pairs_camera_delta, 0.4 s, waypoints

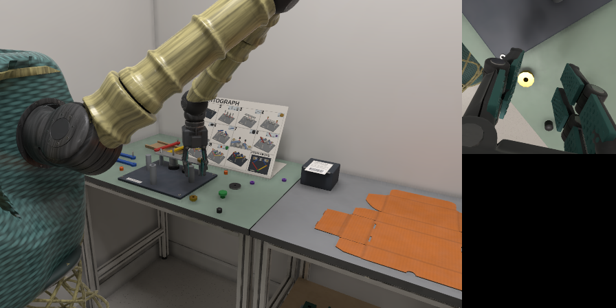R -124 51 1204, -3 94 35, 98 -5 21, 44. Base. Camera 563, 3 -94 -34

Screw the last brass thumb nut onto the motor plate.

position x=-2 y=+28 z=-23 rotation rx=+1.0 ry=-36.5 rz=-13.6 | base forward=+0 left=+0 turn_left=+0.0
